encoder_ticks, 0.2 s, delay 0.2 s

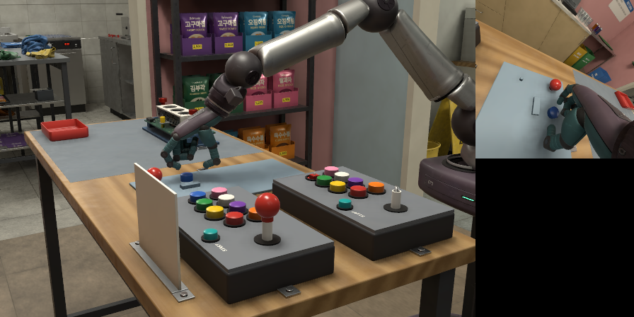R joints 32 44 34 72 -45 38 33, 712 -132 23, -1 0 -100, 95 -31 -1, 29, tips 16 17 107, 16 77 107, 6 43 74, -10 41 66, -22 39 60. Torso joints 505. Camera 1038 922 363, -36 -89 -28, -92 38 -1
2408,2552,2440,2866,1537,2479,2424,29,16,17,107,16,77,107,6,43,74,-10,41,66,-22,39,60,505

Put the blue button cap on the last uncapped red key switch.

2419,2578,2448,2839,1541,2473,2385,29,16,16,107,16,77,107,6,43,73,-10,41,65,-21,39,59,505
